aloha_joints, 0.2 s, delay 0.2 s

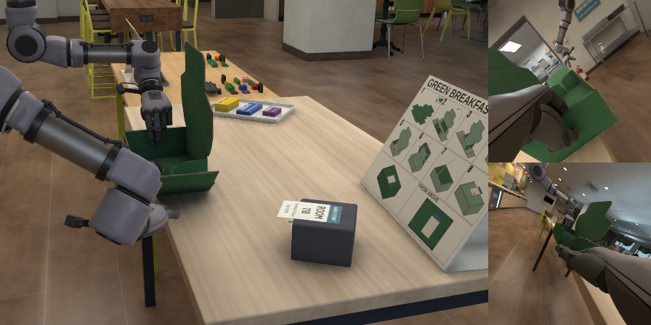R joints -17 40 70 109 -72 -104, 229 -381 821, -1 39 -92, 44 83 34, 38, tips 73 85 86, 29 131 110, 5 145 110, -19 131 110, -43 117 91. L joints -5 3 93 57 -87 -94, 334 128 852, 3 -28 -96, 1 96 -28, 5, tips 16 -35 123, 21 -56 125, 5 -55 126, -12 -44 55, -28 -40 51. Torso joints 628. Base. Camera 157 -1343 1345, 26 90 -35, 96 -28 1
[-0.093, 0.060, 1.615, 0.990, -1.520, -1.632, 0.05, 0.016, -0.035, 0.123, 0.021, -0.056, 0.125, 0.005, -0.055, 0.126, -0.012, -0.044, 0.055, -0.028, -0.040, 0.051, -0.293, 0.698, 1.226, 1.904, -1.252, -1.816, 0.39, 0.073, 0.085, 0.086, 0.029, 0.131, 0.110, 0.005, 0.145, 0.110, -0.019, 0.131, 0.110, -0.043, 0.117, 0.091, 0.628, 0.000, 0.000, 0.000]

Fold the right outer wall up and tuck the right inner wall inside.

[-0.087, 0.053, 1.570, 0.979, -1.515, -1.639, 0.00, 0.017, -0.046, 0.120, 0.021, -0.050, 0.123, 0.005, -0.048, 0.122, -0.012, -0.043, 0.056, -0.027, -0.040, 0.051, -0.300, 0.702, 1.232, 1.909, -1.249, -1.815, 1.00, 0.017, -0.010, 0.124, 0.026, 0.106, 0.125, 0.005, 0.107, 0.125, -0.011, 0.040, 0.067, -0.027, 0.037, 0.064, 0.627, 0.000, 0.000, 0.000]
